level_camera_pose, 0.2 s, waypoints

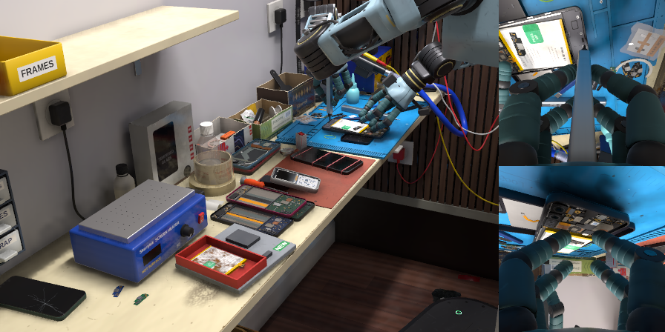R 273 601 1542, -71 70 6, -7 2 -100, 20, tips 19 -18 131, 19 18 131, -19 18 131, -19 -18 131. L 196 565 1629, 15 98 13, -73 2 68, 7, tips 19 13 131, 19 -10 131, -19 -4 129, -19 6 130. Base. Camera 645, -2 42 91, 100 5 0
R568650636429570506493502400020t500500500i500500500m500500500r500500500 L549641657515598513427502568007t500500500i500500500m500500500r500500500 B500500500

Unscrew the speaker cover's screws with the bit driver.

R568653636429571505493500400025t503497502i500502501 L546642659504598519400503510000t500484493i499525486m500519489r500479488
